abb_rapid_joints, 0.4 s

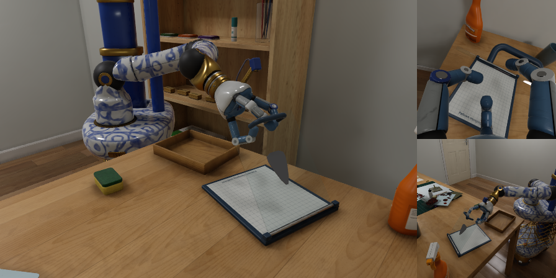R joints -88 76 -93 97 -47 -58 -146, 591 466 134, 64 62 -46, 59 -78 -22, 36, tips 0 -15 130, 39 22 147, -16 10 108. Torso joints 340. Camera 1153 320 362, -92 3 -39, 4 100 -1
MoveAbsJ [-88.4,76.0,-92.7,96.6,-47.5,-57.9,-145.7], vmax, fine, tool0;
g_MoveTo 36.4;
Set_thumb [0.0,-14.8,130.0];
Set_index [39.1,21.7,146.6];
Set_middle [-16.5,9.5,108.1];
Set_torso [340.3];

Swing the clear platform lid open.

MoveAbsJ [-85.4,77.7,-87.7,106.7,-29.5,-78.6,-156.8], vmax, fine, tool0;
g_MoveTo 37.1;
Set_thumb [0.0,-15.6,130.8];
Set_index [39.2,24.3,146.6];
Set_middle [-16.3,9.7,108.9];
